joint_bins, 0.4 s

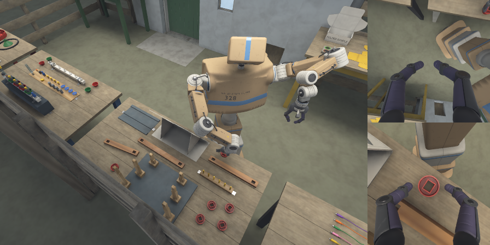R joints 80 5 -115 77 -66 21 83, 279 -103 896, -42 7 -91, 17 99 0, 69, tips 0 -43 146, 0 43 147. L joints 144 35 -117 126 -73 37 -127, 308 263 1203, 2 4 -100, -53 -85 -5, 20, tips 0 19 146, 0 -18 147. Torso joints 620. Base. Camera 984 -451 2200, -61 6 -79, 14 99 -4

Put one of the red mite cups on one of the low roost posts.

119 123 122 112 133 127 119 140 128 128 128 128 128 128 128 128 128 128 128 128 128 42 128 128 128 128 128 128 128 128 128 128
